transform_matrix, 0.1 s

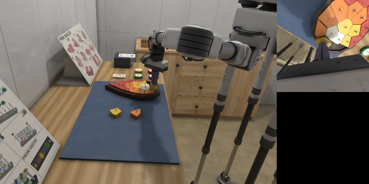R 502 -255 85, -1 -1 -100, 46 -89 0, 1. Base. Camera 967 584 531, -36 -80 -47, -92 39 5
matrix: 0.888 0.459 -0.008 0.502 0.459 -0.888 -0.007 -0.255 -0.010 0.002 -1.000 0.085; gripper: 0.001
base: 0.000 0.000 0.000

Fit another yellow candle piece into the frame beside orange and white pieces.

matrix: 0.890 0.456 -0.008 0.502 0.456 -0.890 -0.008 -0.255 -0.010 0.003 -1.000 0.077; gripper: 0.000
